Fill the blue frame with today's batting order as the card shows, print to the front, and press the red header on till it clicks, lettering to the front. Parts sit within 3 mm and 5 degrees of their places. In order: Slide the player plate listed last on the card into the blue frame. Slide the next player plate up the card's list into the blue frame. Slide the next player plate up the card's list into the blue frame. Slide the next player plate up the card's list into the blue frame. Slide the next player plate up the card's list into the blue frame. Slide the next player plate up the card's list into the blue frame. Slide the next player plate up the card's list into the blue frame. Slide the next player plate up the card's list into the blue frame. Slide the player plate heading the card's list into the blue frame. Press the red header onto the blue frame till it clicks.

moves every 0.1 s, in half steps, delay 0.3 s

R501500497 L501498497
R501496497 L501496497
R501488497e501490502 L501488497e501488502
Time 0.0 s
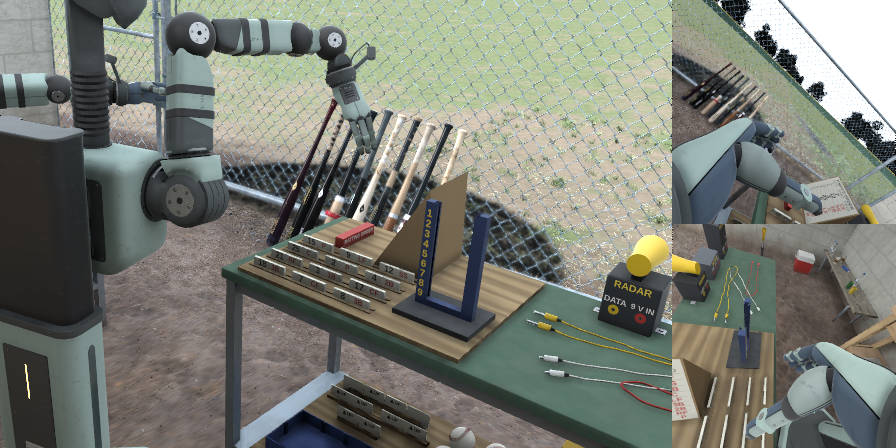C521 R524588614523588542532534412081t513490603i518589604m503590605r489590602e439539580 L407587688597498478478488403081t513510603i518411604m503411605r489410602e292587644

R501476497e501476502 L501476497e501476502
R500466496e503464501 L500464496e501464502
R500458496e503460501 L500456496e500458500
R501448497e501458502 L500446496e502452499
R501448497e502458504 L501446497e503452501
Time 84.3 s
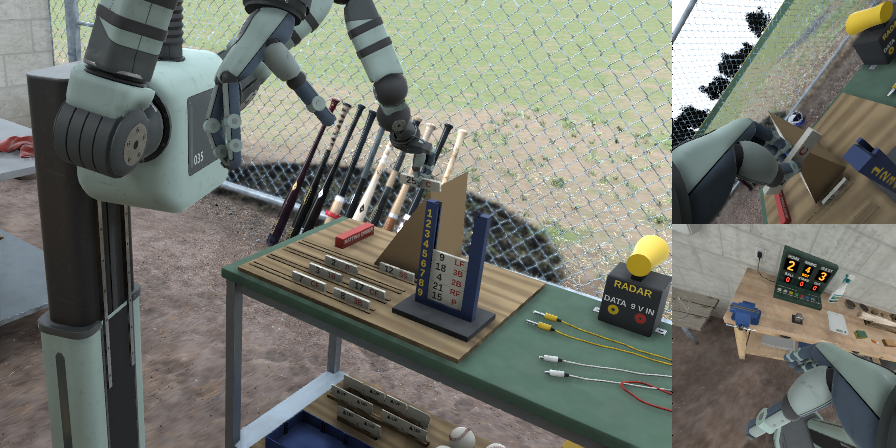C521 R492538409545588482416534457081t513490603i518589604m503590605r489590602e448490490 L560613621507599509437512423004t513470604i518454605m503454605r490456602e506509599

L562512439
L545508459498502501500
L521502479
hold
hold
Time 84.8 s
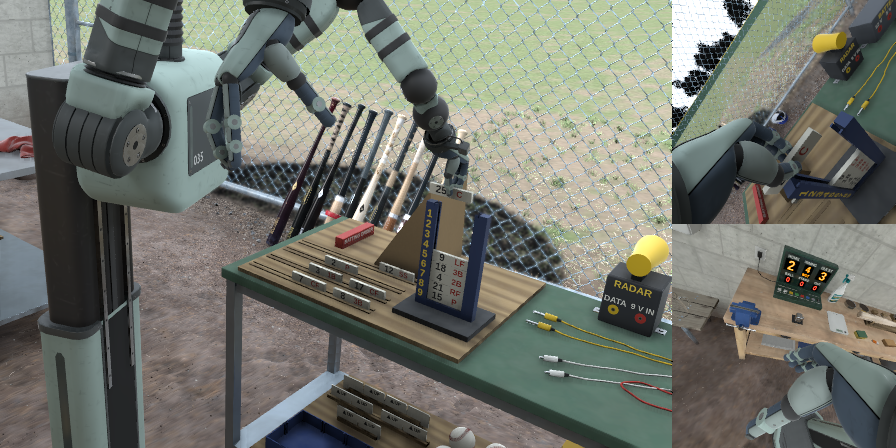C521 R493539409545588483416534457081t513490603i518589604m503590605r489590602e448490490 L574612599500600500434500425004t513470604i518454605m503454605r490456602e511513588

hold
hold
hold
L498500501
L499500503
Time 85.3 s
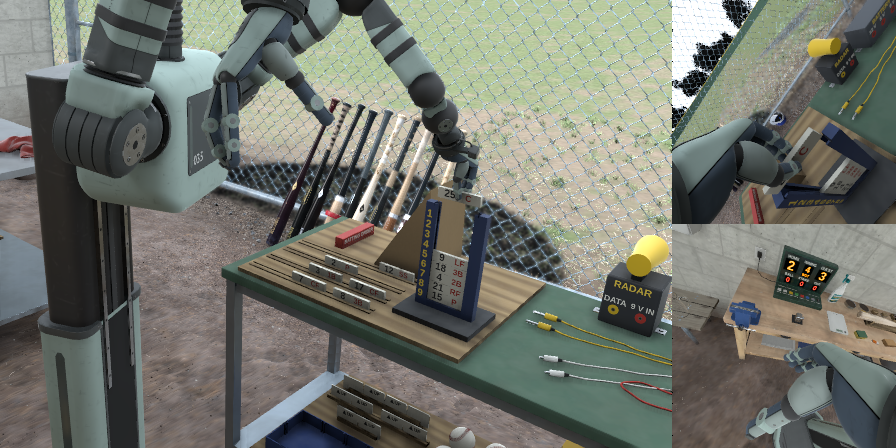C521 R492538409545588482416534457081t513490603i518589604m503590605r489590602e448490490 L577612597501600499433500426004t513470604i518454605m503454605r490456602e512514586

hold
hold
hold
hold
L496502500499504503500
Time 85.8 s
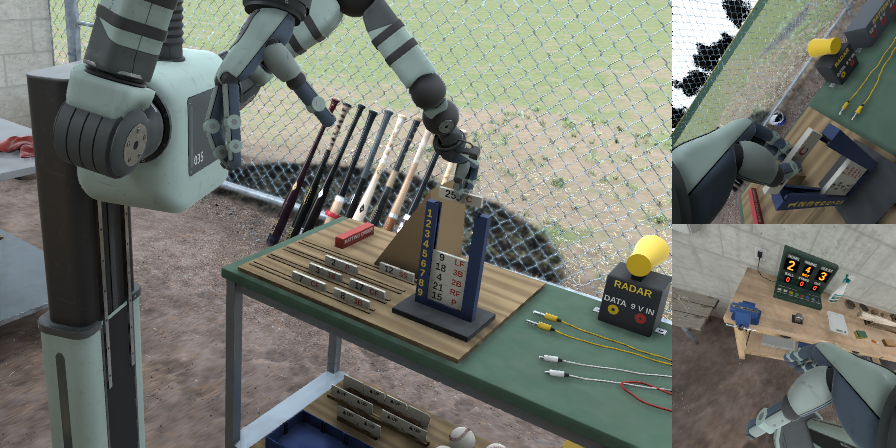C521 R492539409545588483416534457081t513490603i518589604m503590605r489590602e448490490 L577612597501600499433500426004t513470604i518454605m503454605r490456602e513514587

L496508500497508504500
L496512502
L496514502
L497516499
L497514499
L499512498
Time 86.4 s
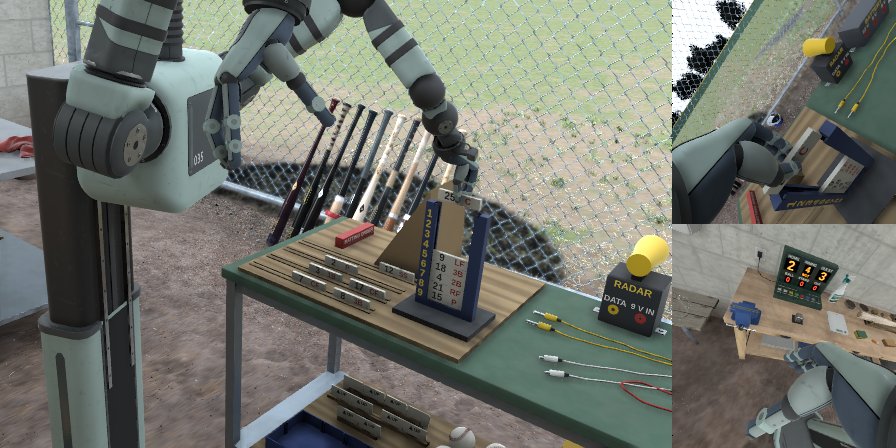C521 R492539409545588483416534457081t513490603i518589604m503590605r489590602e448490490 L577614597499600498431498428004t513470604i518454605m503454605r490456602e513515588

L499510498
L497512499496502497500
L496512500496502495500
hold
L496502500499500498500
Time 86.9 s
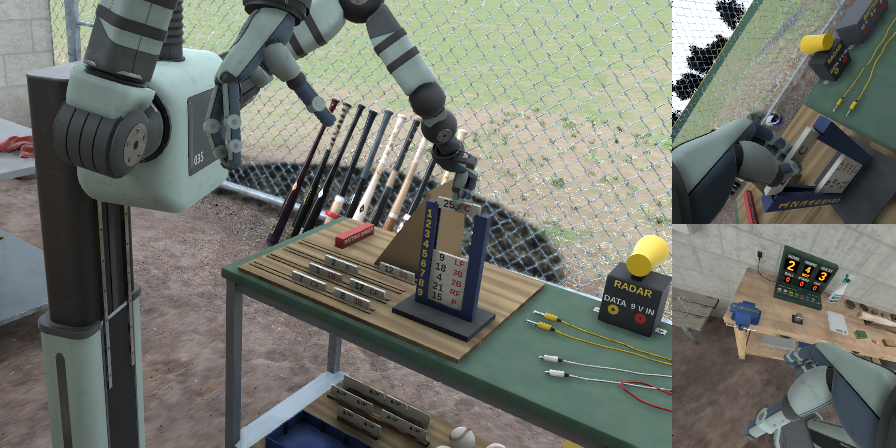C521 R492539409545588483416534457081t513490603i518589604m503590605r489590602e448490490 L577618597499600498431498428004t514470604i518453606m503454605r490456602e515517587

hold
hold
L496498500502500504500
L496500502505500506500
L500506500513500514500
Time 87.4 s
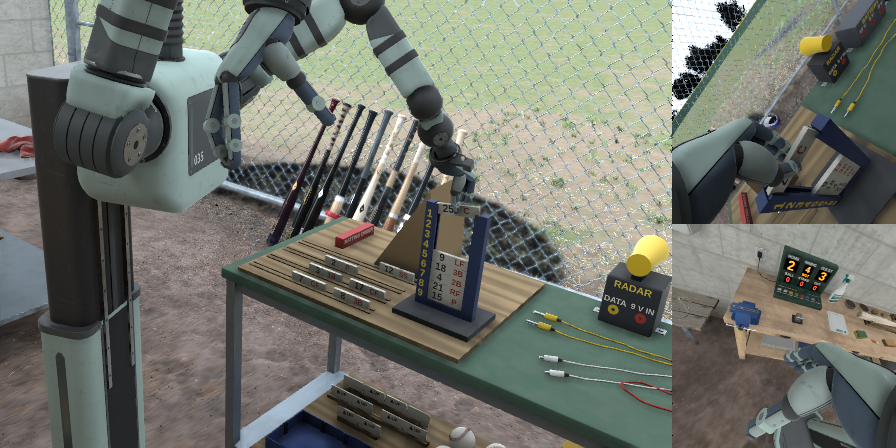C521 R492538409545588483416534457081t513490603i518589604m503590605r489590602e448490490 L577620597502600496430498428004t514470604i518453606m503454605r490456602e515518589

L503514496517500521500t499490497i499508497m500502499
L502520495513500518500
L501520497
L498514501
hold
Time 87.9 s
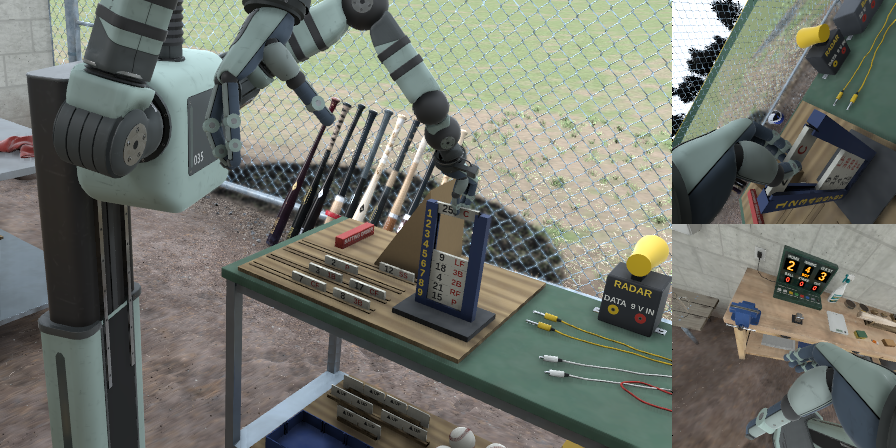C521 R492538409545588483416534457081t513490603i518589604m503590605r489590602e448490490 L577621597492600504430497428004t514470604i518453606m503454605r490456602e517521584

hold
hold
hold
hold
L497498499
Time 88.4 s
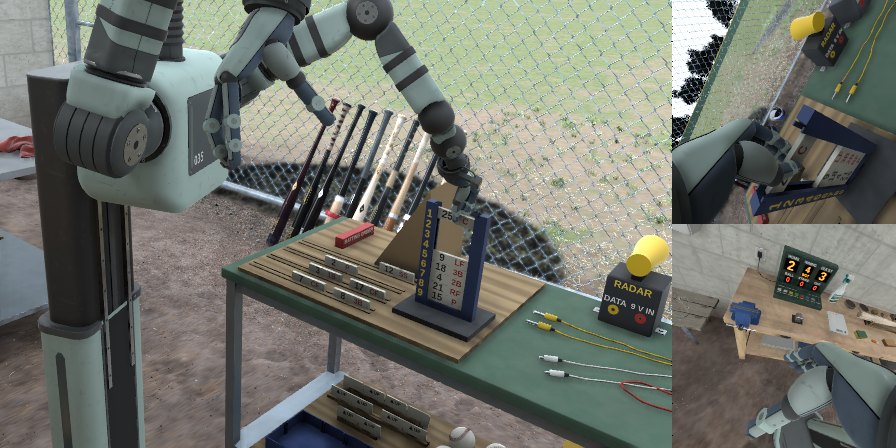C521 R492538409545588483416534457081t513490603i518589604m503590605r489590602e448490490 L577624597488599506431496428004t513470604i518453606m503454605r490456602e519524582

hold
L497496499
hold
hold
L497498499
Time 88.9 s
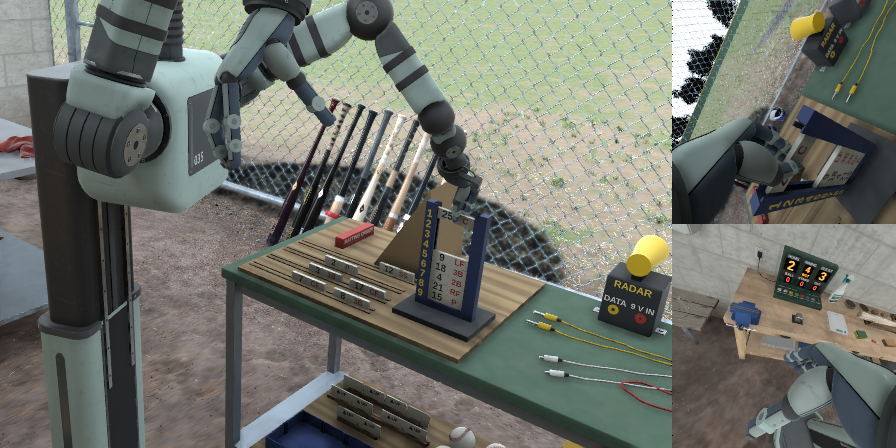C521 R492539409545588483416534457081t513490603i518589604m503590605r489590602e448490490 L577624597489599506431496428004t513470604i518453606m503454605r490456602e519524582

L497506499499500498500t500483493i499512495m500504498
L497518499497500495500t502475488i498517493m501507497r501503499
L498534501495500494500i498517492
L498550501t502474488i497519492m501507497
L499560498t501474487i495519491
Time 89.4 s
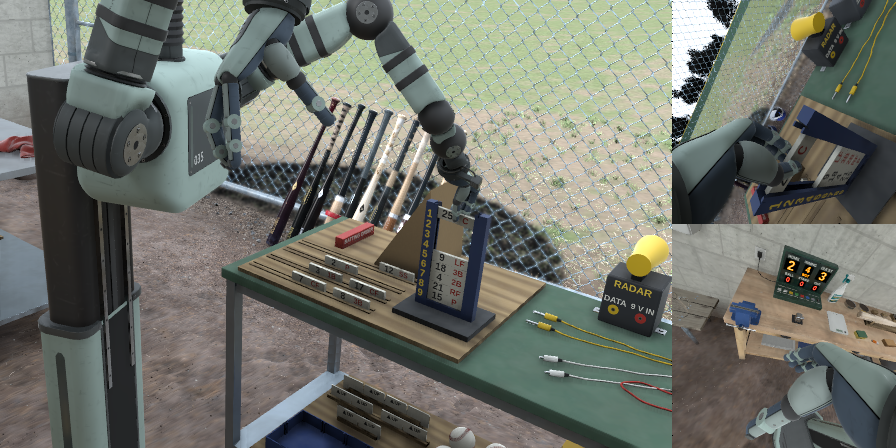C521 R492539409545588483416534457081t513490603i518589604m503590605r489590602e448490490 L577625597489599506431496428004t513470604i518453606m503454605r490456602e519524582

L499562498i497518491
L497552499
L497538499
L497522499
hold
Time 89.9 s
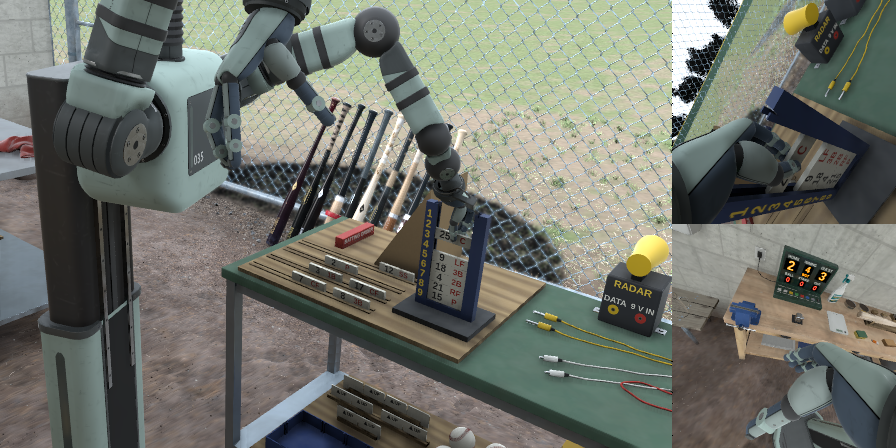C521 R492539409545588483416534457081t513490603i518589604m503590605r489590602e448490490 L578638597491600504431497428002t513469604i516454606m504455605r490456602e523533582

hold
hold
hold
hold
Lt501487495i500509497m500504498r500501499
Lt500501500i500501500m500501500r500501500
